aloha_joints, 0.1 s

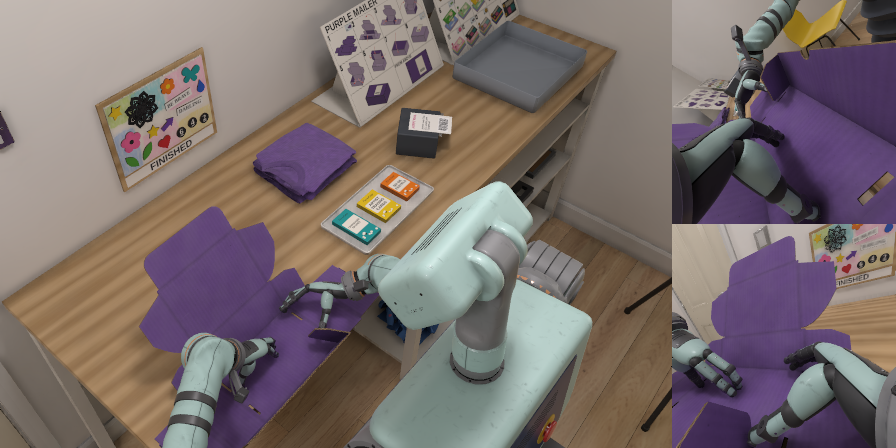R joints 11 31 -21 103 81 -42 39, 453 -101 832, -4 87 -50, 100 5 0, 81, tips 12 -11 103, 18 89 104, 3 89 105. L joints 46 35 -50 94 92 -70 -20, 447 37 813, 6 -3 -100, -4 100 -3, 81, tips 13 10 102, 18 -88 104, 4 -87 105. Torso joints 257. Base. Camera -118 451 1974, 45 -52 -73, -76 -65 0
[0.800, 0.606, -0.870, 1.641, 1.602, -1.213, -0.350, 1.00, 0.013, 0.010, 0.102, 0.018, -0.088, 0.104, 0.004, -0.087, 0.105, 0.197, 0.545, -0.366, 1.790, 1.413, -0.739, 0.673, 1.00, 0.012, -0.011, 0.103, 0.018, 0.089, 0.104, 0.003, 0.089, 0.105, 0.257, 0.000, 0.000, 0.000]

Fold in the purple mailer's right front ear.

[0.792, 0.598, -0.873, 1.622, 1.599, -1.208, -0.367, 0.88, 0.014, 0.006, 0.104, 0.018, -0.089, 0.104, 0.004, -0.081, 0.107, 0.166, 0.495, -0.392, 1.840, 1.283, -0.735, 0.752, 1.00, 0.014, -0.010, 0.103, 0.018, 0.089, 0.104, 0.003, 0.089, 0.105, 0.255, 0.000, 0.000, 0.000]
